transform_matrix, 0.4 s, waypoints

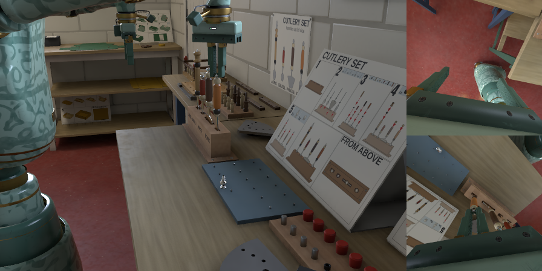R 568 -170 219, 1 1 -100, -78 62 0, 11. L 387 317 190, 0 0 -100, 0 -100 0, 110. Base. Camera 295 -1134 402, 22 92 -33, 97 -24 -1
right matrix: -0.622 -0.783 0.010 0.568 -0.783 0.622 0.007 -0.170 -0.012 -0.003 -1.000 0.219; gripper: 0.011
left matrix: 1.000 0.002 -0.004 0.387 0.002 -1.000 0.000 0.317 -0.004 0.000 -1.000 0.190; gripper: 0.110
base: 0.000 0.000 0.000

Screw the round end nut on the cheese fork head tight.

right matrix: -0.997 -0.075 0.005 0.568 -0.075 0.997 0.012 -0.170 -0.006 0.012 -1.000 0.217; gripper: 0.000
